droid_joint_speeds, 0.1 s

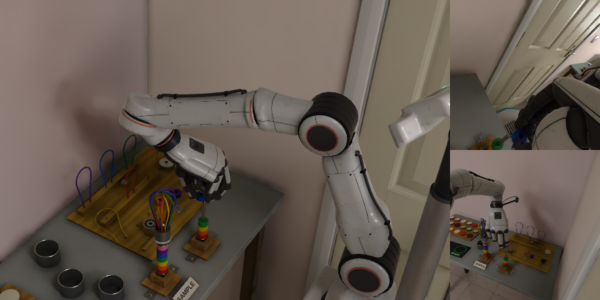R joints -9 17 92 -65 132 110, 497 -13 198, 1 -5 -100, -85 -53 2, 17, tips 21 47 176, 34 86 178, 9 84 178, -15 61 79, -32 59 72. Torso joints 510. Base. Camera -148 1135 1395, 36 -69 -63, -86 -50 6

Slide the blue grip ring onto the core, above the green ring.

[0.01, -0.06, 0.08, 0.07, -0.07, 0.09, 0.99, 0.000, 0.000, 0.000, 0.000, 0.000, 0.000, 0.000, 0.000, 0.000, 0.000, 0.000, 0.000, 0.000, 0.000, 0.000, 0.000, 0.000, 0.000, 0.00]
